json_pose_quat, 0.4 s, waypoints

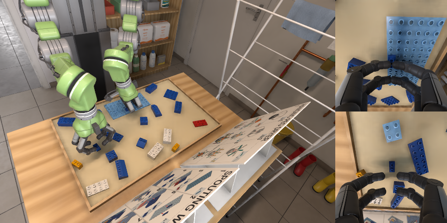R 561 -217 892, 11 2 -99, -12 99 0, 22, tips 18 -19 131, 18 19 130, -18 19 130, -18 -19 130. L 440 -7 873, 0 25 -97, -100 2 0, 1, tips 18 9 130, 18 -8 130, -18 -6 131, -18 7 130. Base. Camera 933 -294 1448, -48 51 -71, 61 78 15
{"right": {"position": [0.561, -0.217, 0.892], "rotation": [0.054, -0.060, 0.997, 0.005], "gripper": 0.022, "thumb": [0.018, -0.019, 0.131], "index": [0.018, 0.019, 0.130], "middle": [-0.018, 0.019, 0.130], "ring": [-0.018, -0.019, 0.130]}, "left": {"position": [0.440, -0.007, 0.873], "rotation": [0.089, -0.696, 0.707, 0.089], "gripper": 0.001, "thumb": [0.018, 0.009, 0.130], "index": [0.018, -0.008, 0.130], "middle": [-0.018, -0.006, 0.131], "ring": [-0.018, 0.007, 0.130]}, "base": [0.000, 0.000, 0.000]}

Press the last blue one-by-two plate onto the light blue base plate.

{"right": {"index": [0.018, 0.019, 0.131], "middle": [-0.018, 0.019, 0.131], "ring": [-0.018, -0.019, 0.131]}, "left": {"position": [0.443, -0.007, 0.868], "rotation": [0.088, -0.699, 0.704, 0.090], "gripper": 0.000, "thumb": [0.018, 0.008, 0.129], "index": [0.018, -0.006, 0.129], "middle": [-0.018, -0.003, 0.129], "ring": [-0.018, 0.004, 0.129]}}
